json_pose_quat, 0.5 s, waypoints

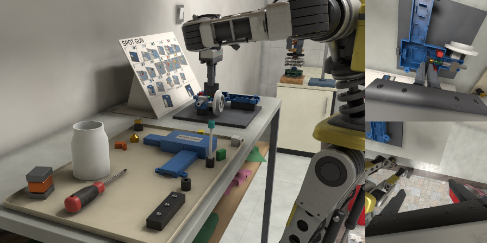R 330 -309 221, 0 0 -100, 71 -71 0, 110. L 487 7 111, -1 0 -100, -32 95 0, 8. Base. Camera -328 1050 391, 64 -70 -31, -74 -68 1
{"right": {"position": [0.330, -0.309, 0.221], "rotation": [0.001, 0.924, 0.381, 0.000], "gripper": 0.110}, "left": {"position": [0.487, 0.007, 0.111], "rotation": [0.003, 0.165, -0.986, -0.001], "gripper": 0.008}, "base": [0.000, 0.000, 0.000]}

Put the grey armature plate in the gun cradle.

{"left": {"position": [0.487, 0.007, 0.087], "rotation": [0.001, 0.173, -0.985, -0.002], "gripper": 0.007}}
